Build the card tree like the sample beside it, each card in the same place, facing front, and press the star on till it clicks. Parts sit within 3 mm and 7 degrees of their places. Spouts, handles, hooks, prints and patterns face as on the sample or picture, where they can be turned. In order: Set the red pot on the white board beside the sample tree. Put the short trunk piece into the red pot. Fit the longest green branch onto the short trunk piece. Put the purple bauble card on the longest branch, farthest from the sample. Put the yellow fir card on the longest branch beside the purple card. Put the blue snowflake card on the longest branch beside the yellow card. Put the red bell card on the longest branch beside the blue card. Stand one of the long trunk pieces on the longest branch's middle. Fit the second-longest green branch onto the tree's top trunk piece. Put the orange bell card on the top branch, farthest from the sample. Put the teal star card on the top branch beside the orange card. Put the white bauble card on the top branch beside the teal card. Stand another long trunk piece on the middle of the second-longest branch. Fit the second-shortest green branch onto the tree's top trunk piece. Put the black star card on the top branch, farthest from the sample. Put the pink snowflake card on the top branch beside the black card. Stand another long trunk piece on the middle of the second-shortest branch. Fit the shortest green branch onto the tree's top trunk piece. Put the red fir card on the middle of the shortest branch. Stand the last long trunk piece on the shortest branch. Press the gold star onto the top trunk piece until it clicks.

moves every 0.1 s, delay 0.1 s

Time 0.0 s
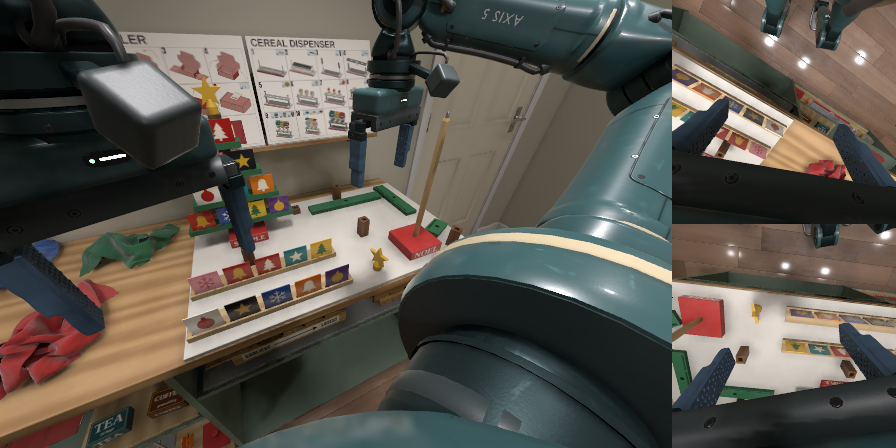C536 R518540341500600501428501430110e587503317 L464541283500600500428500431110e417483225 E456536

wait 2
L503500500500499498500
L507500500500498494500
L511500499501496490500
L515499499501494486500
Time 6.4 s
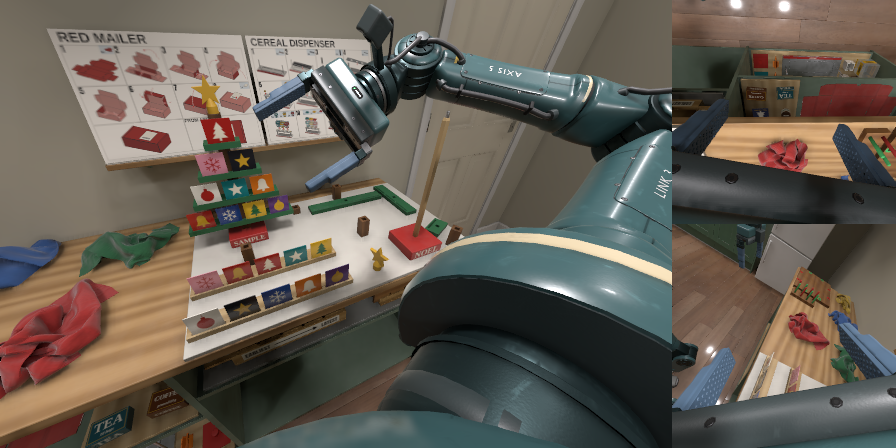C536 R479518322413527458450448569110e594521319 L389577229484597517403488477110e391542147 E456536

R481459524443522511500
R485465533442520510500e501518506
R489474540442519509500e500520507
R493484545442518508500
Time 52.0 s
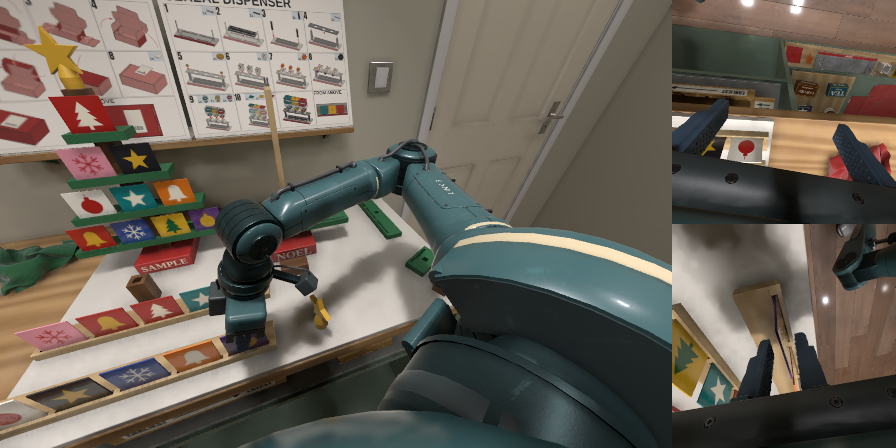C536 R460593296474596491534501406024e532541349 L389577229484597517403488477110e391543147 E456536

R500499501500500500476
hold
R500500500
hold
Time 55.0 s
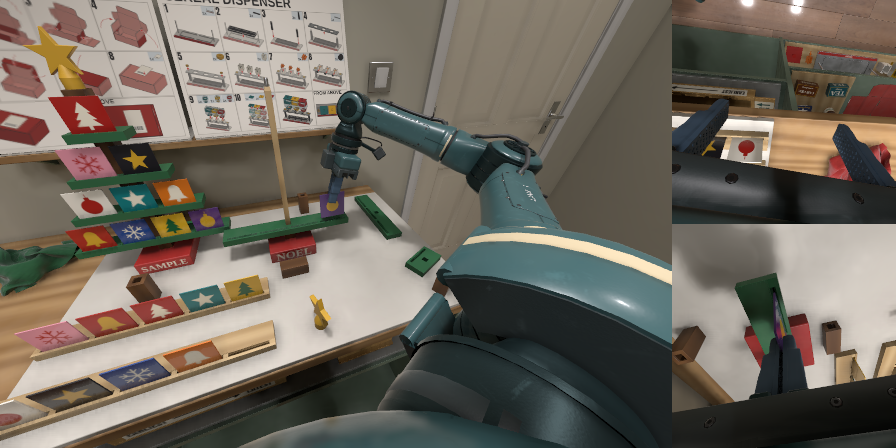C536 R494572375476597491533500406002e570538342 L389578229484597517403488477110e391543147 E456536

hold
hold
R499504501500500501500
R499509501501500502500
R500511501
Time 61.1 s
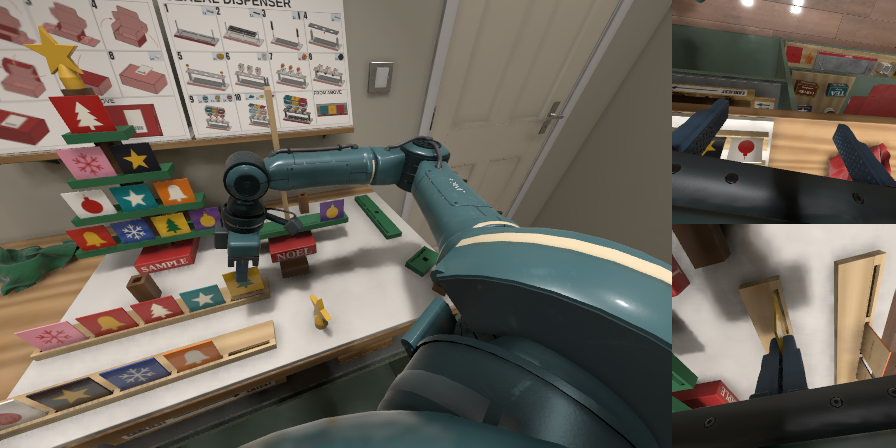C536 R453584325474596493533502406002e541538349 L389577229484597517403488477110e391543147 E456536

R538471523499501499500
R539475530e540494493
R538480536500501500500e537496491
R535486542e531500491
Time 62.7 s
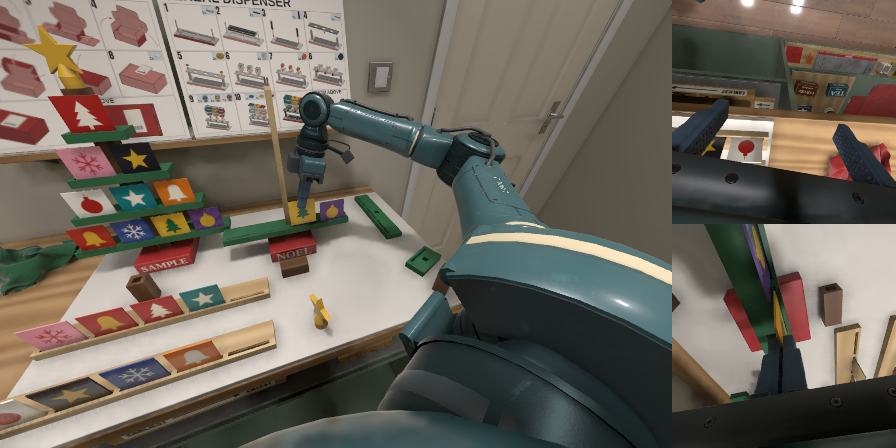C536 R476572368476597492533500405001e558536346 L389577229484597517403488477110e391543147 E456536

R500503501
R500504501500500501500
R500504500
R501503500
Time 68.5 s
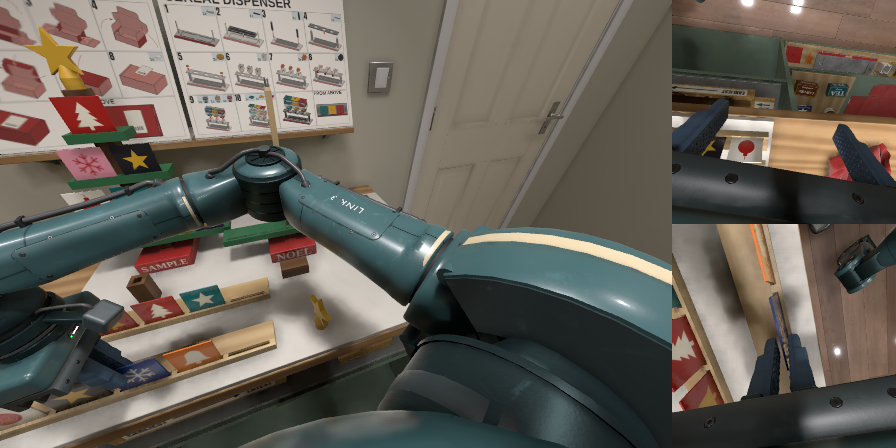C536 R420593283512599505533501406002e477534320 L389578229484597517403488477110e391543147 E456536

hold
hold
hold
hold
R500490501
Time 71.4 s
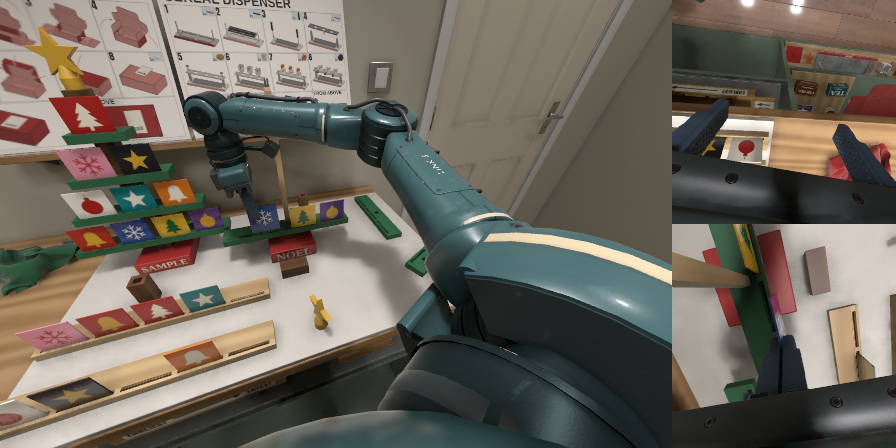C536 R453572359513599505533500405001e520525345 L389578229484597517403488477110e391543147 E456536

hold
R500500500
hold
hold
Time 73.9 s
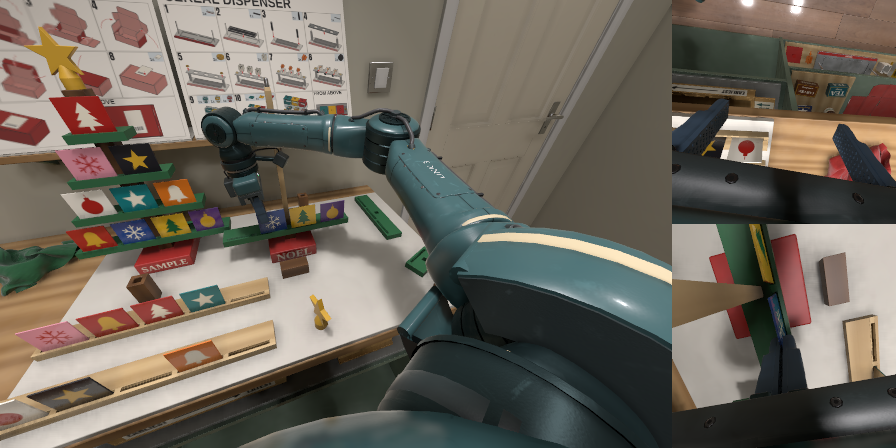C536 R454578361513599506534501406001e521528346 L389578229484597517403488477110e391543147 E456536

hold
R500501500
R500501500500500500517
hold
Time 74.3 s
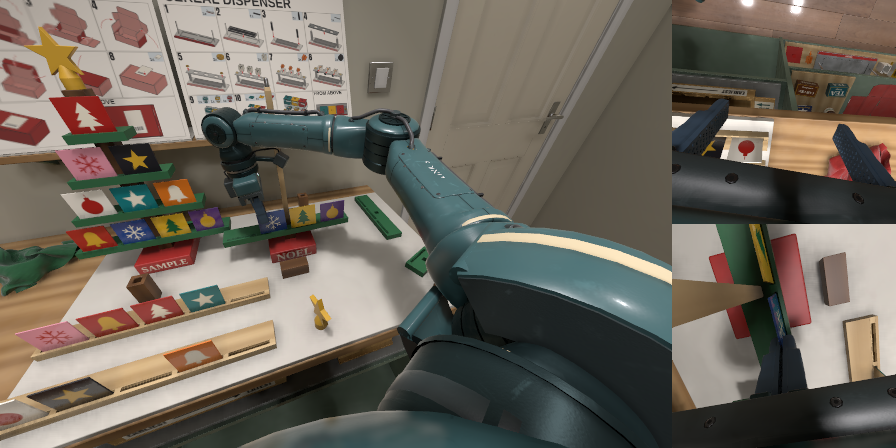C536 R454578361513599506534501406002e521528346 L389578229484597517403488477110e391543147 E456536

hold
hold
R500497500
R500485500
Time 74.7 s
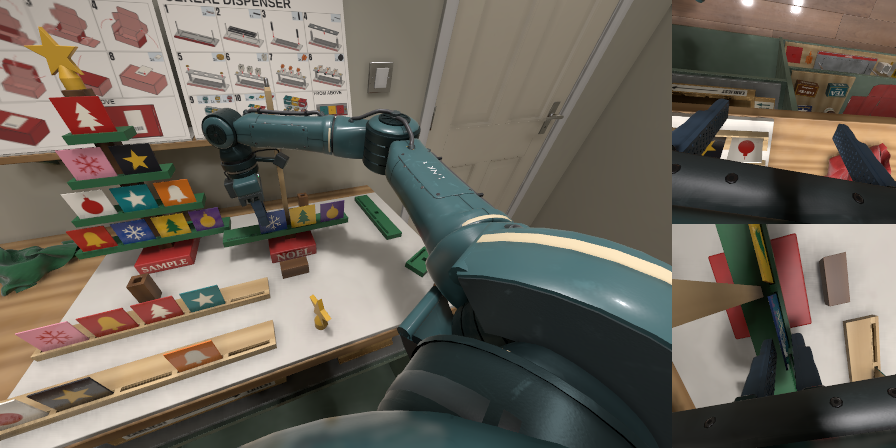C536 R454578361513599506534501406018e521528346 L389578229484597517403488477110e391543147 E456536

R499473499500500500506
R496471496499500501500
R489477492499500503500e494486495
R477488481498500505500
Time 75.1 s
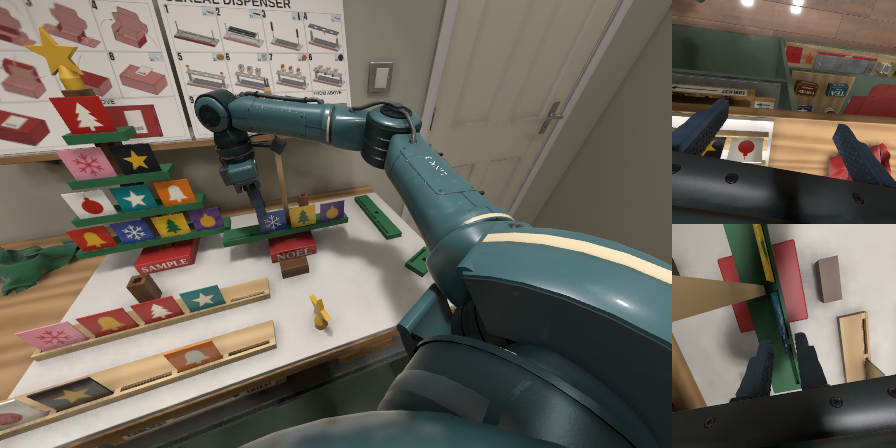C536 R453568360512599505533501406024e520524345 L389578229484597517403488477110e391543147 E456536

R465496471498500506500
R459502465497500507500
R457504462497500507500
R460504460498500506500
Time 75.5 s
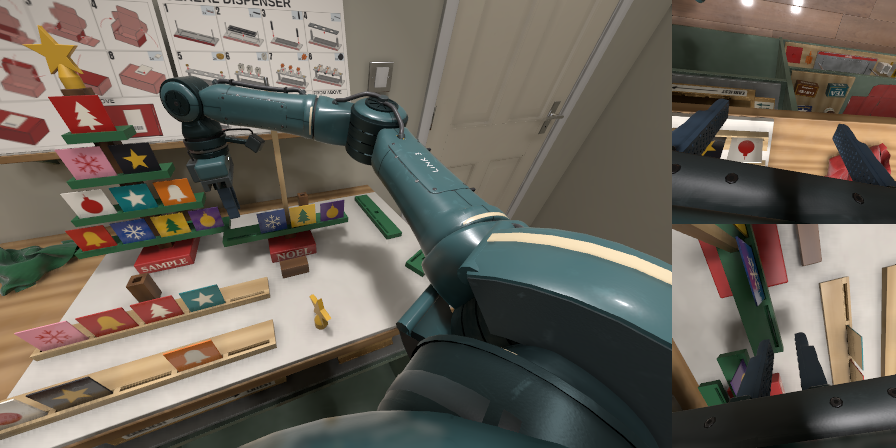C536 R439566348503600502534501406024e510524342 L389577229484597517403488477110e391543147 E456536

R462505458499500504500e471499487
R465506458499501502500e471499485
R466508457e468500482
R466512457499500501500e468503480
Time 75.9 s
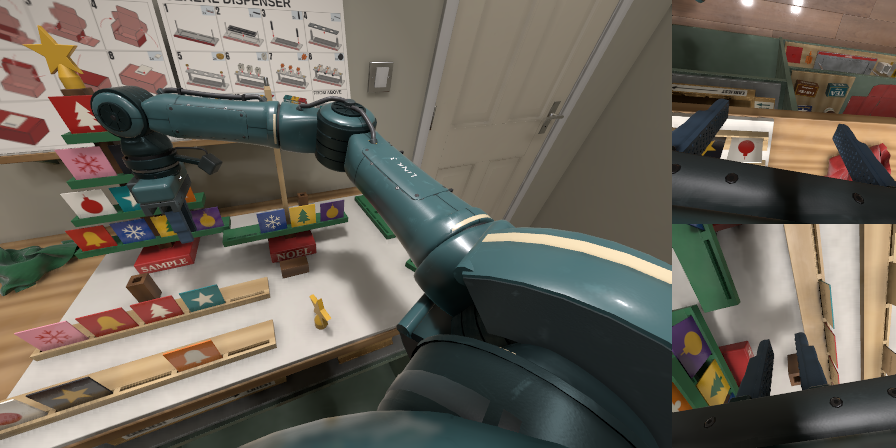C536 R423569330498600500533500406024e497524335 L389578229484597517403488477110e391543147 E456536

R466516459499500502500
R465520463499500503500
R465523467499500503500
R470524474499500503500
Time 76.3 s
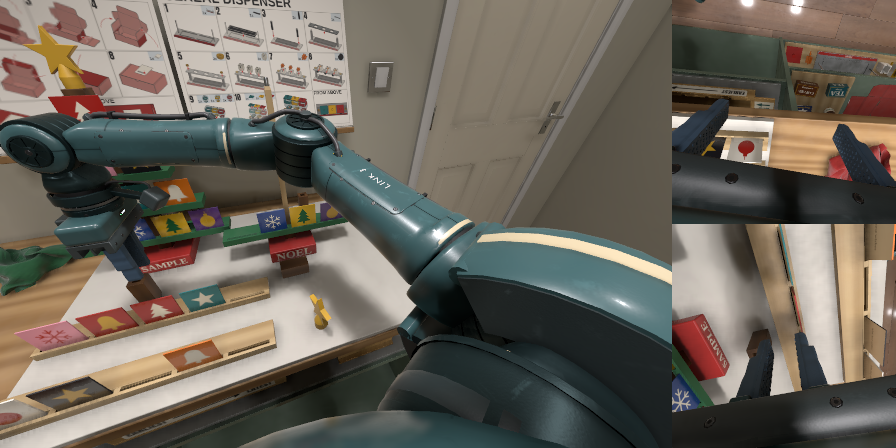C536 R410575314496600499533500406024e486527328 L389577229484597517403488477110e391543147 E456536

R478521481499500503500
R489513491
hold
R500500500500500501500
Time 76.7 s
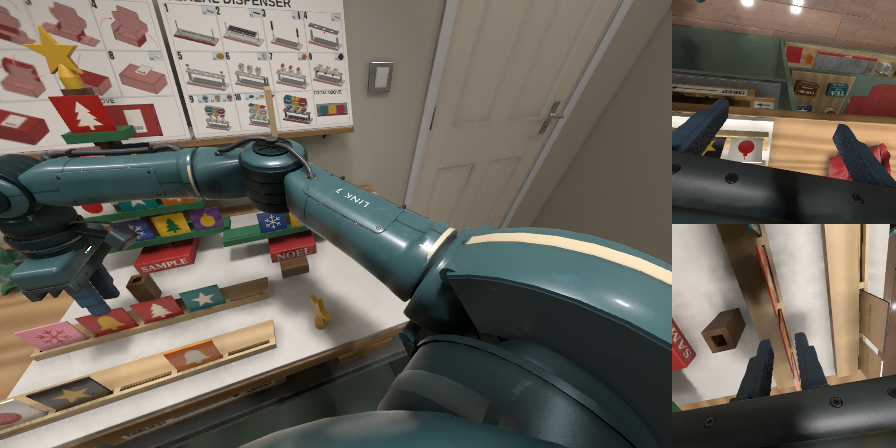C536 R400583306493600497533500406024e478532321 L389577229484597517403488477110e391543147 E456536

hold
hold
R499512501501499501500
R499523501501499502500e503508504
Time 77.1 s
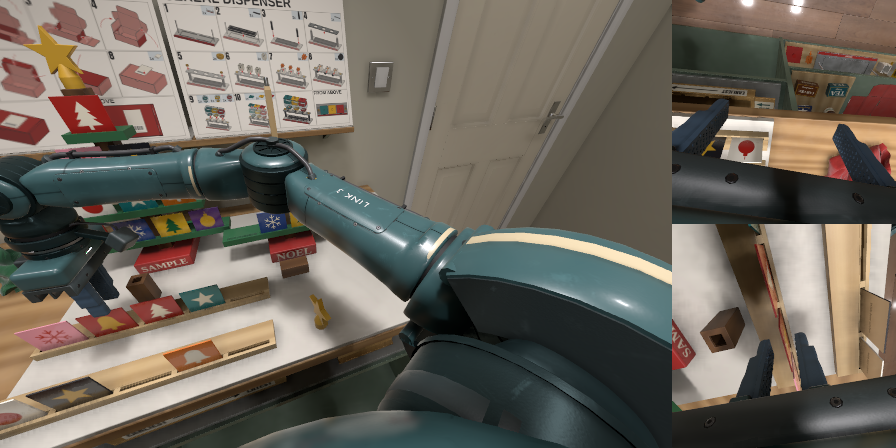C536 R400583306492600497533500406024e479533322 L389577229484597517403488477110e391543147 E456536

R500524500
R500517500
R500510500
hold
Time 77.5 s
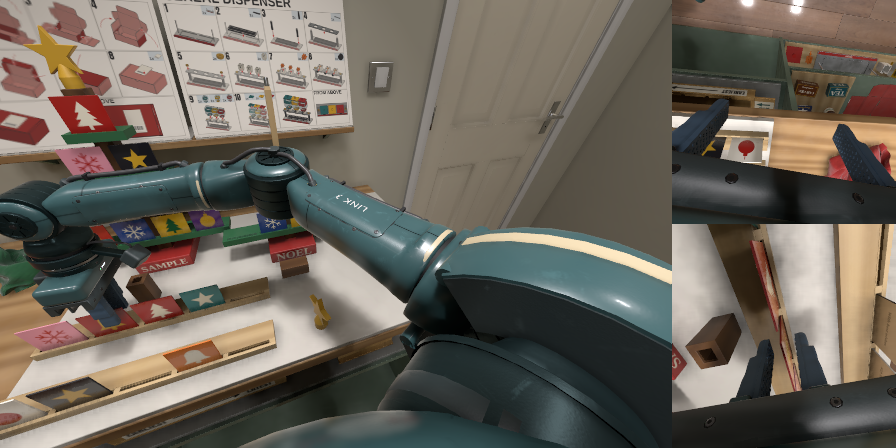C536 R400593306490599498534501406024e479536323 L389577229484597517403488477110e391543147 E456536

hold
R501499500500500500476
hold
hold
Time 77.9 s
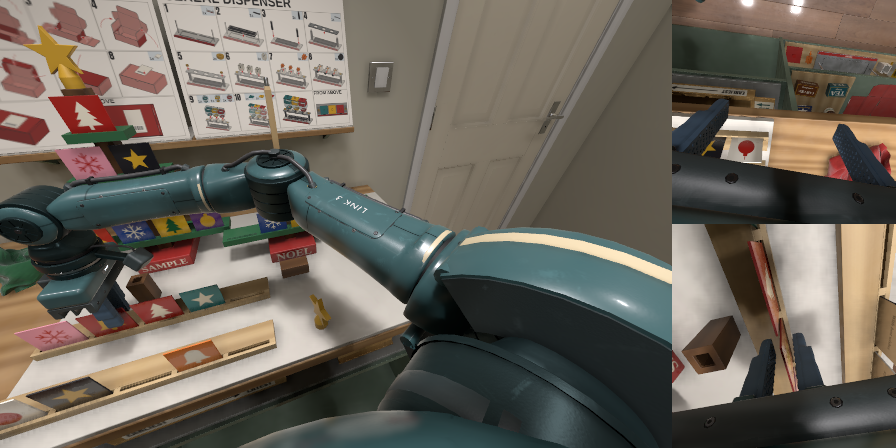C536 R400593306490599498534501406011e479536323 L389577229484597517403488477110e391543147 E456536

hold
hold
hold
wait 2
R499490500
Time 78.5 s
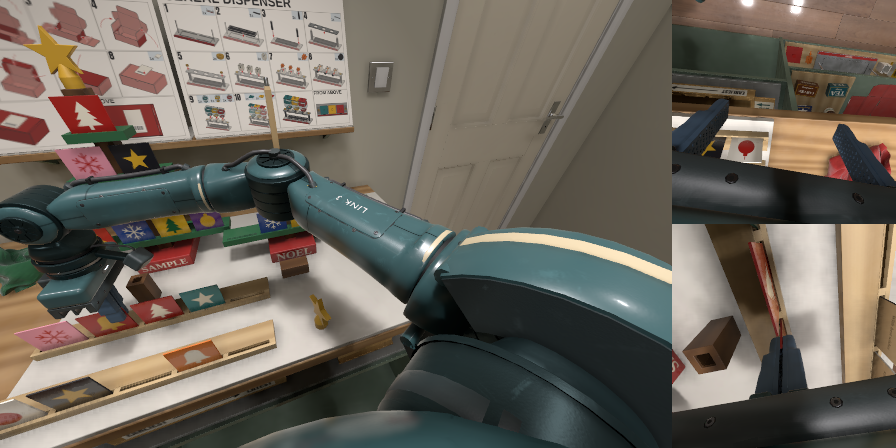C536 R400593306490599498534501406001e479536323 L389577229484597517403488477110e391543147 E456536

R499478500
R500463500
R501452501
R502445504e503471495
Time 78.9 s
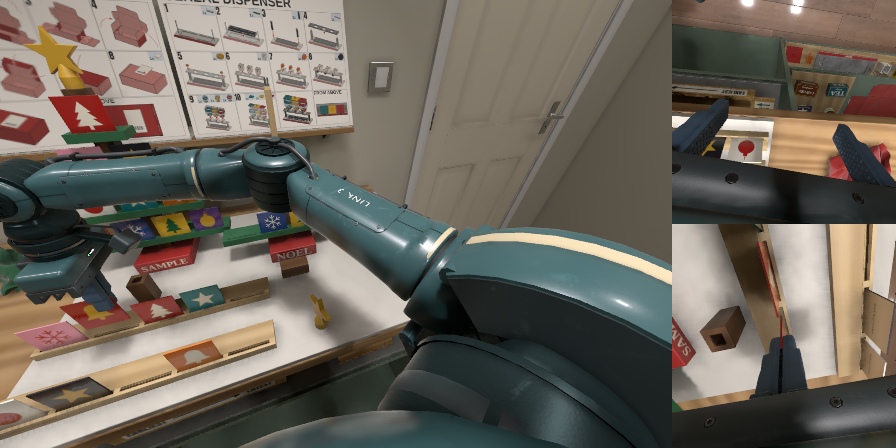C536 R400578306490599498534502406001e479530322 L389577229484597517403488477110e391543147 E456536

R504445506e503471494
R507451509e506476497
R511460512499500499500e508480500
R518474520
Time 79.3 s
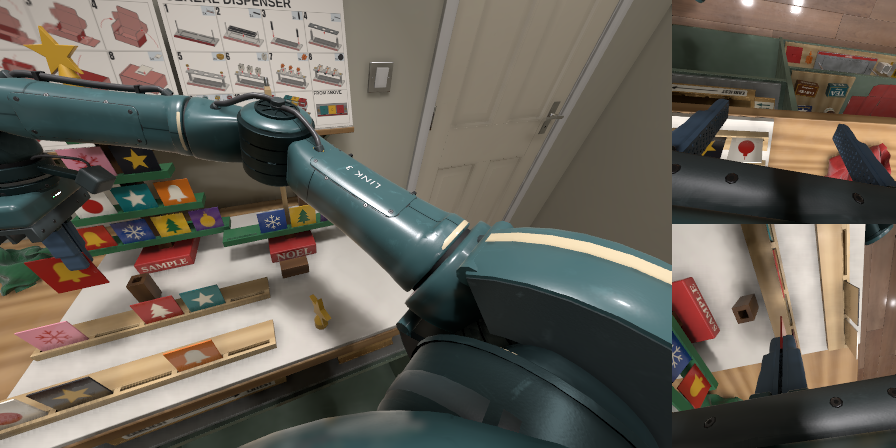C536 R403557310490600498534501406001e482519321 L389577229484597517403488477110e391543147 E456536

R524487528
R530499536
R534507541
R535513543
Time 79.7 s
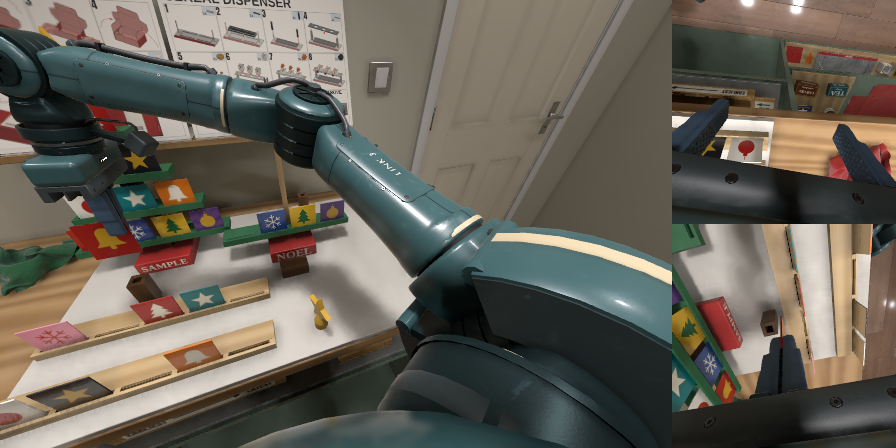C536 R416555324491600498534501406001e493519331 L389578229484597517403488477110e391543147 E456536

R534516543500501499500e535508524
R534519541e534509521
R535520541e535511519
R535521540e535514517
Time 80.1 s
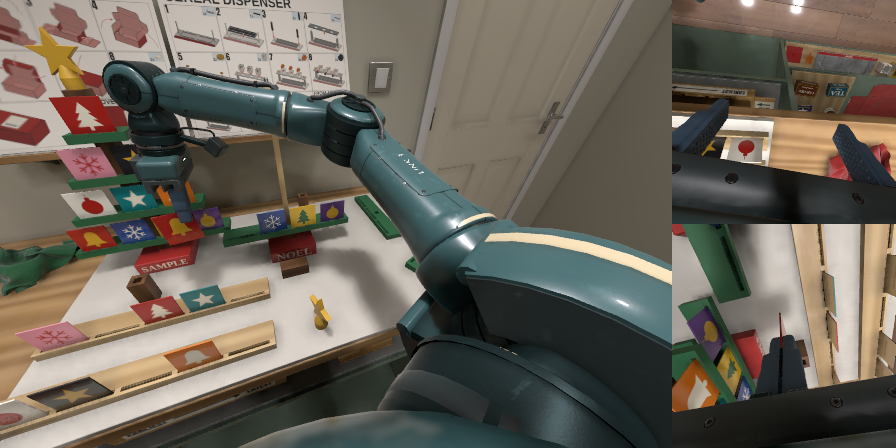C536 R430563342491600497533500406001e509524341 L389578229484597517403488477110e391543147 E456536

R535522538e534513514
R533520533e530511511
R527516526e525508507
R516510515
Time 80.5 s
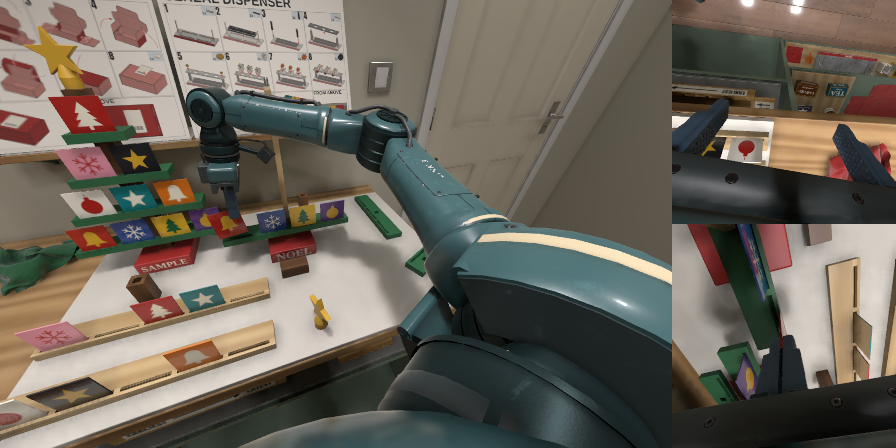C536 R443571356491600497533500406001e521528346 L389577229484597517403488477110e391543147 E456536

hold
hold
hold
hold
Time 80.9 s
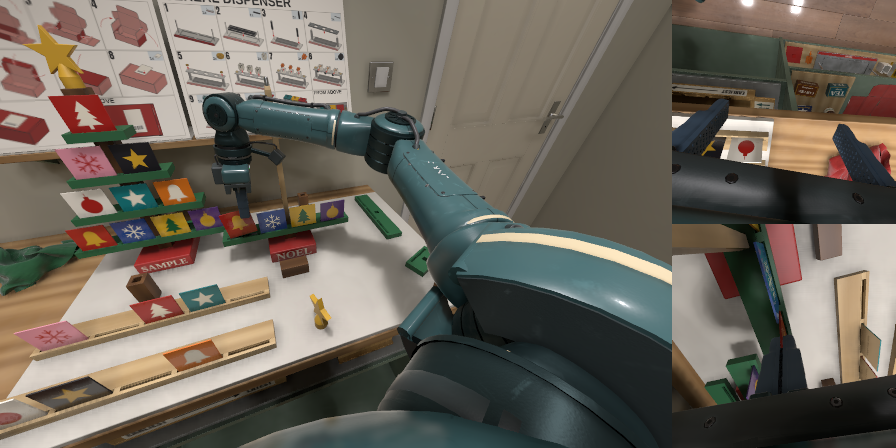C536 R445572358492600497533500406001e523528346 L389577229484597517403488477110e391543147 E456536

hold
R499501500499500502500
R499502500499500504500
R500504500
R500504500
R500504500
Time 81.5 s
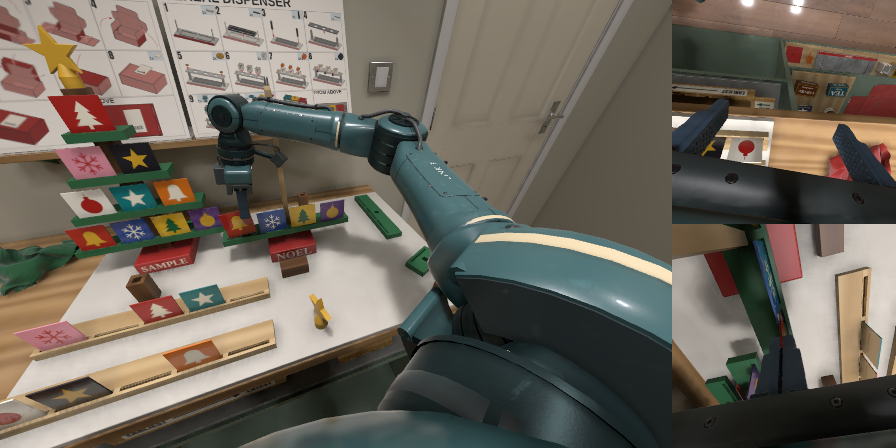C536 R445573358488599496533501406001e524530347 L389577229484597517403488477110e391543147 E456536

R500504500
R500504500
R500504500
R500505500
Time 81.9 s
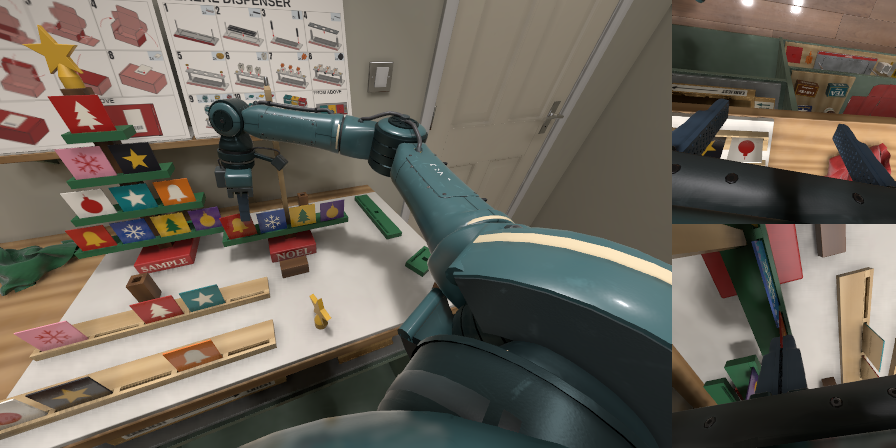C536 R444574358488599496533501406001e525530347 L389577229484597517403488477110e391543147 E456536

R500506500
hold
hold
R500497501
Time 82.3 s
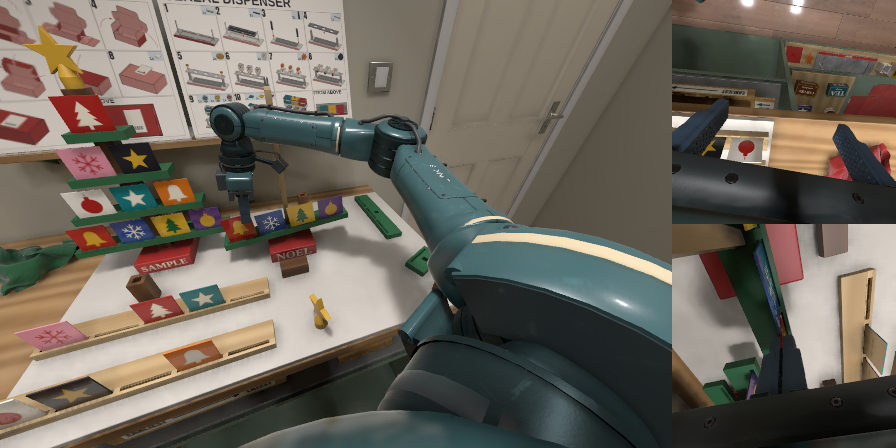C536 R444576358488599497533501406001e525531347 L389577229484597517403488477110e391543147 E456536

R500491501
R500487500
R500487499
R500492500
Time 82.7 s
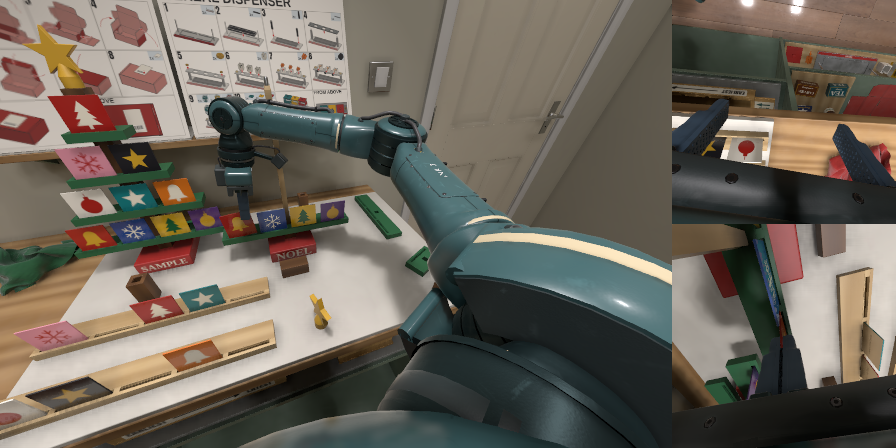C536 R445572358488599496533501406001e524529347 L389577229484597517403488477110e391543147 E456536

hold
R499499500
hold
R500500499500500501500
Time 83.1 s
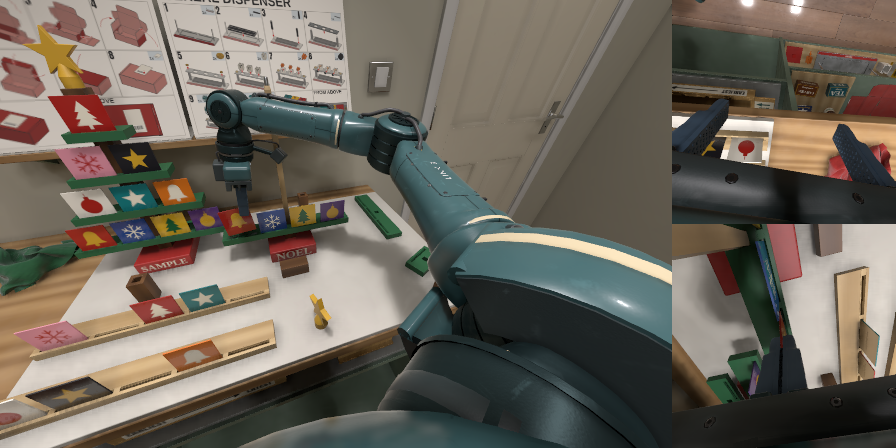C536 R444570358488599496533501406001e524529347 L389577229484597517403488477110e391543147 E456536

R500504499500500503500
R499507500500500504500
R500505500
R500502500
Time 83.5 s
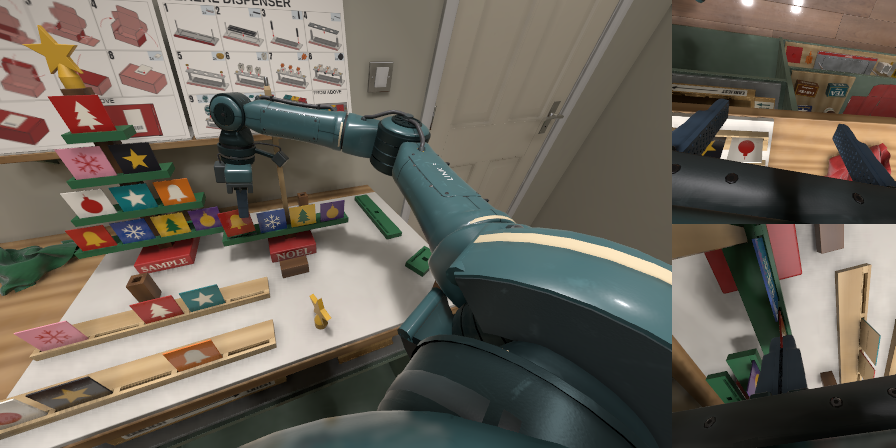C536 R444572358485599496533502406001e526530347 L389577229484597517403488477110e391543147 E456536

hold
hold
R500501500500501501500
R500502500
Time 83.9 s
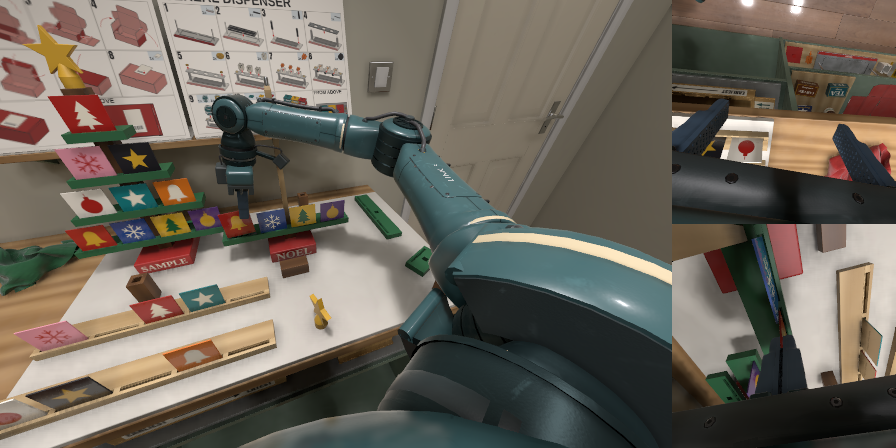C536 R444572358484599496532502405001e527531347 L389577229484597517403488477110e391543147 E456536

R500503500
R500503500
R500503500
R500503500
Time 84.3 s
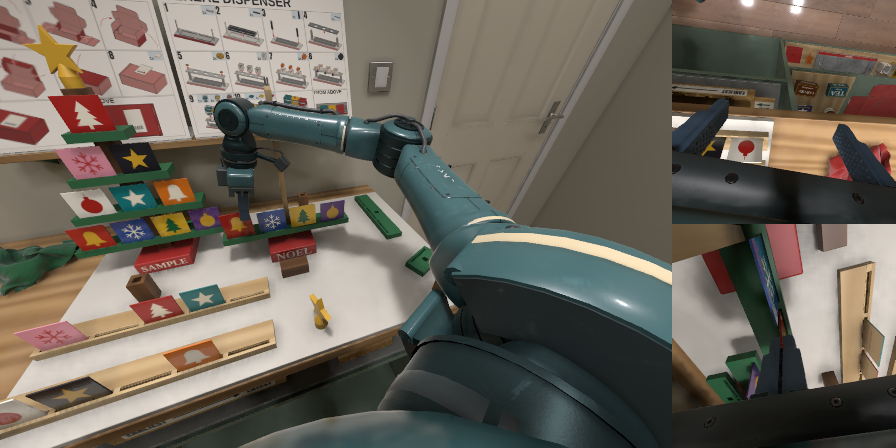C536 R444574358483599496532502405001e527531348 L389577229484597517403488477110e391543147 E456536

R500503500
R500503500
R500505500
R500506500
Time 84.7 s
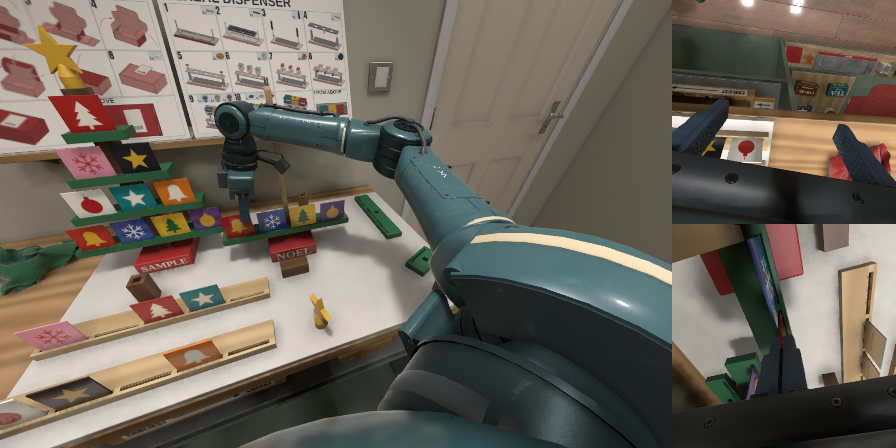C536 R444575358483598496532502405001e527532348 L389577229484597517403488477110e391543147 E456536

hold
hold
hold
R500500500500500500517
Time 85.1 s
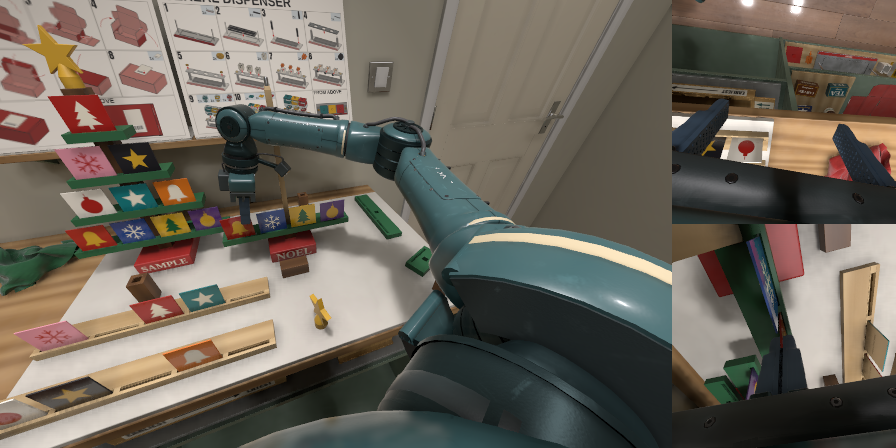C536 R444576358483598496532502405001e527532348 L389577229484597517403488477110e391543147 E456536

hold
hold
hold
R500492500
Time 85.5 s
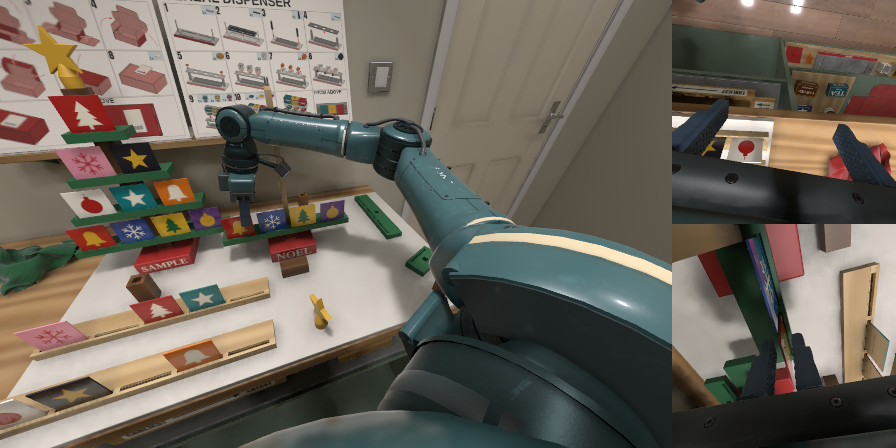C536 R444576358483598496532502405018e527532348 L389577229484597517403488477110e391543147 E456536

R500478500
R499470497499500501528e497486498
R497470493499500503500e500486498
R495477483498500505500e504491499
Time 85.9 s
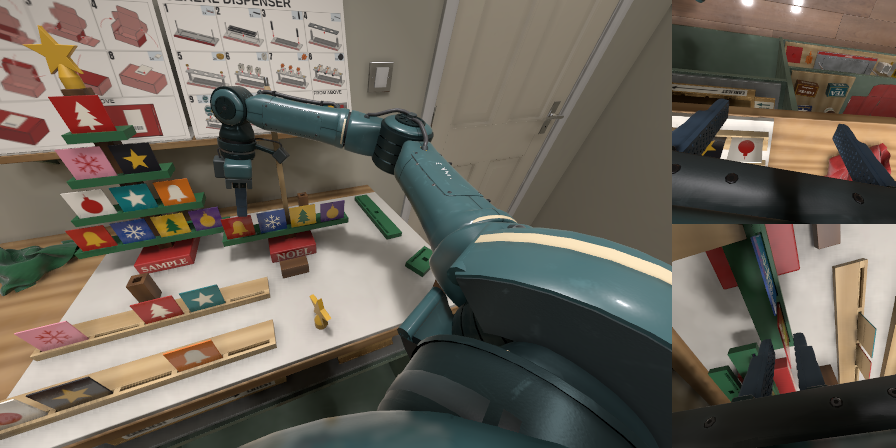C536 R444566356481598496532502405031e527528347 L389577229484597517403488477110e391543147 E456536

R494486471497500507500e509496500
R502495467497500508500e519502502
R516501471497500508500
R531506478497500509500
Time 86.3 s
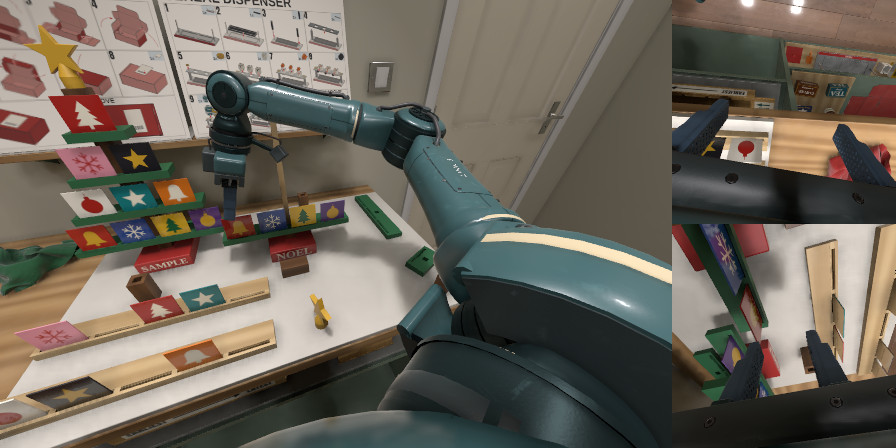C536 R446563344471595492532502405046e535528348 L389577229484597517403488477110e391543147 E456536

R542510483496500510500
R547515487496500510500
R548520492496500510500
R545526499496500511500
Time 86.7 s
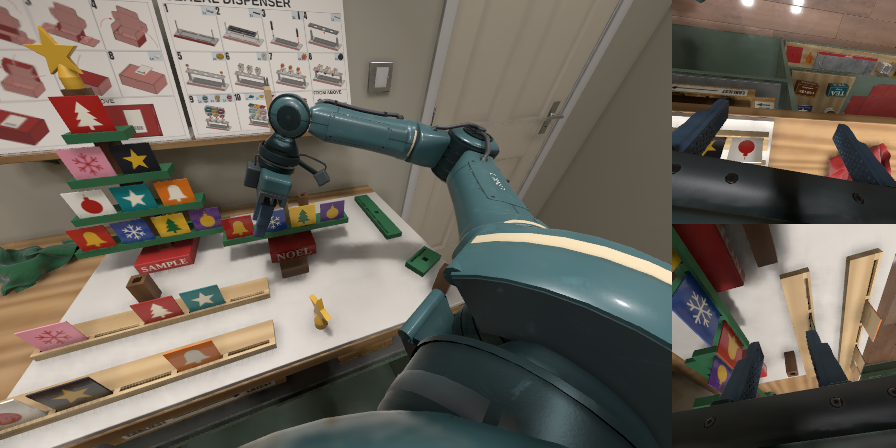C536 R464569338457589487532501405046e561536345 L389577229484597517403488477110e391543147 E456536

R540532507496500511500
R533537514496500510500
R528540520496500510500
R523538521496500509500
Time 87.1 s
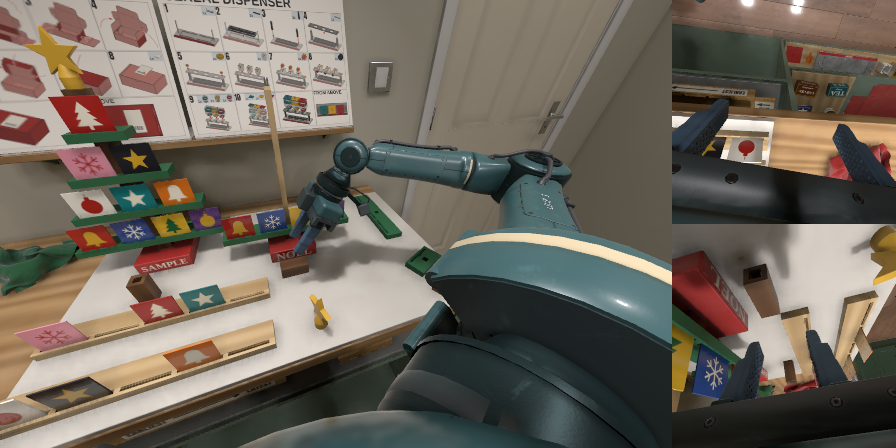C536 R479584343443580481532501405046e583542334 L389577229484597517403488477110e391543147 E456536

R520534519497500508500
R514524514499500506500
hold
R501502501
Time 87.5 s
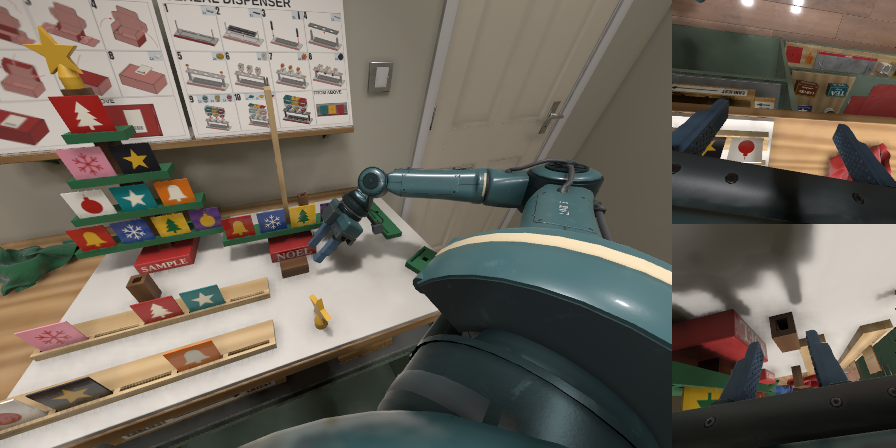C536 R484594349436574479532500405046e587543330 L389577229484597517403488477110e391543147 E456536

hold
hold
R493507497500499500500
R487514495500498500500
R484518494
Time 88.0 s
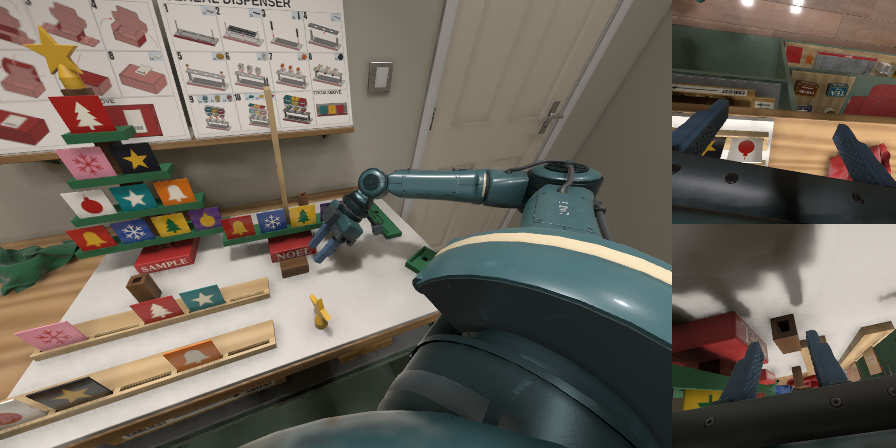C536 R482596348436574478533501405046e585544332 L389577229484597517403488477110e391543147 E456536

R485517495
R488514496
R492510497
R496506498
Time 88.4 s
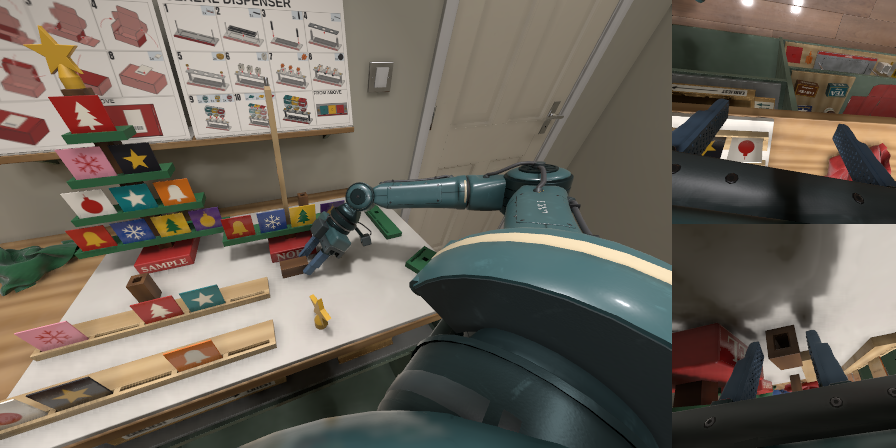C536 R477602346437574478533500406046e581546335 L389577229484597517403488477110e391543147 E456536

hold
hold
R500499500500500500460
R500499500500500500460
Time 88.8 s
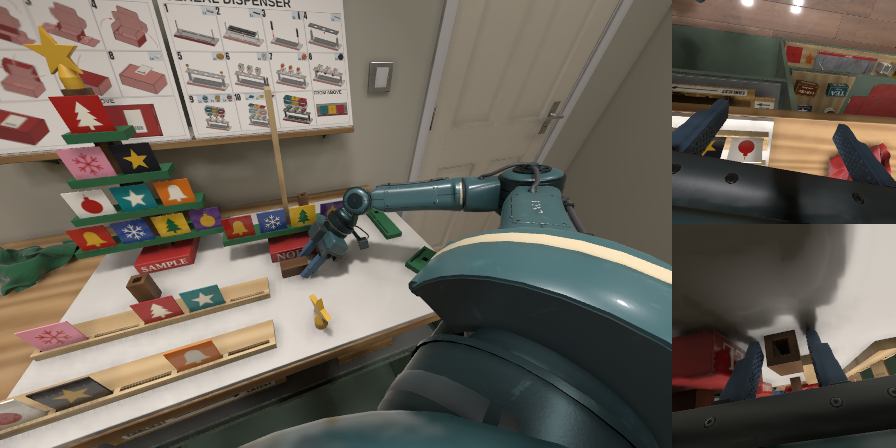C536 R476603346437574478533500406046e581546335 L389577229484597517403488477110e391543147 E456536

R500500500500500500460
R500500500500500500467
hold
hold
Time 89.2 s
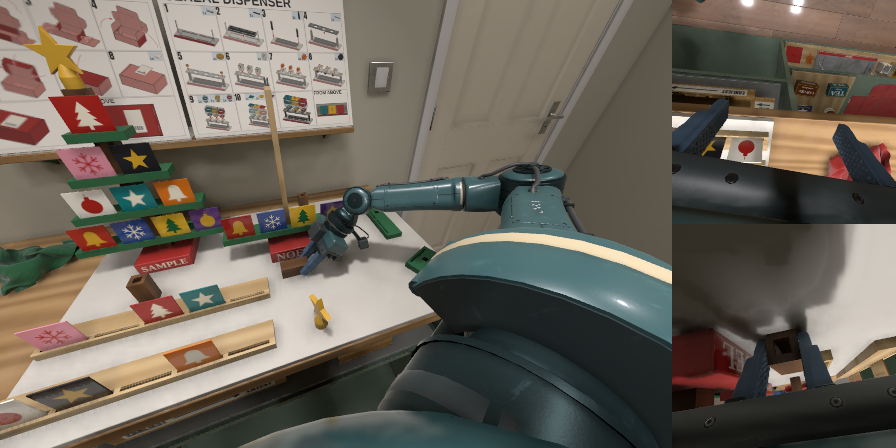C536 R476603346437574478533500406030e581546335 L389577229484597517403488477110e391543147 E456536

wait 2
R499488498501498497500
R499475494503496492500e494493505
R497467487504494489500e489491508
R495467481505491487500e482491512
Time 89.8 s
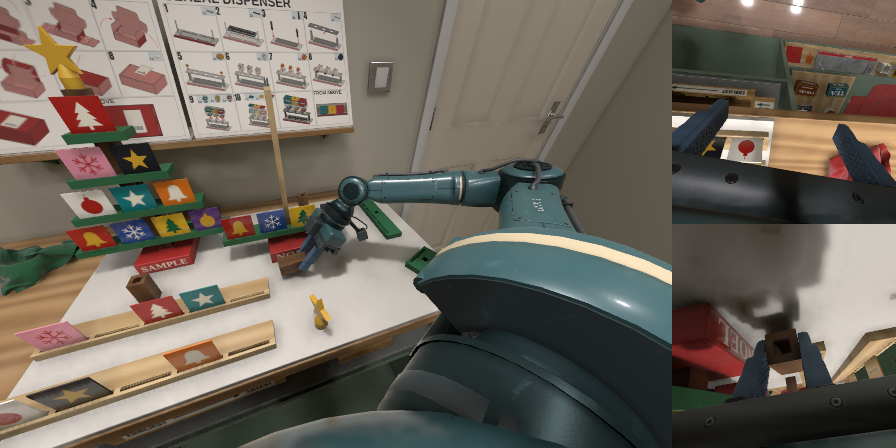C536 R476595343445581478538501408030e578544337 L389578229484597517403488477110e391543147 E456536

R494469479506489487500e476492514
R493470480506488487500e472489514
R492470484506488488500
R491471489506487488500
